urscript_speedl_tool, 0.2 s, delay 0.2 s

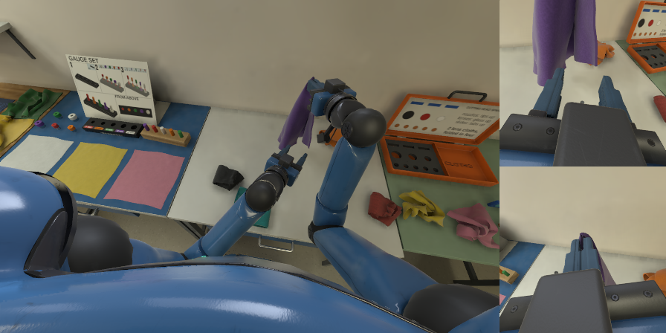R 179 327 471, -20 25 95, 98 0 20, 4. L 150 502 362, 55 28 79, 82 0 -57, 50. Base. Head 10 58. Camera 1544, 0 85 53, 100 0 0

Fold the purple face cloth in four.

speedl(in_tool([0.000, 0.000, 0.000, 0.00, 0.00, 0.00]), a=5) # right
rq_move(255) # right
speedl(in_tool([-0.003, 0.011, 0.041, 0.00, 0.00, 0.00]), a=5) # left
rq_move(119) # left
set_base([0.000, 0.000, 0.00])
set_head([0.00, 0.00])
